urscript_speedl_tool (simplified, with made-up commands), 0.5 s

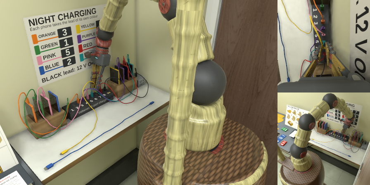R -219 594 1076, -22 96 -16, -72 -5 70, 14. Base. Camera 695, 0 51 86, 100 0 0

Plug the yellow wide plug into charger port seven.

speedl(in_tool([-0.012, -0.001, 0.028, 0.00, 0.07, 0.00]), a=5)
rq_move(240)
set_base([0.000, 0.000, 0.000])
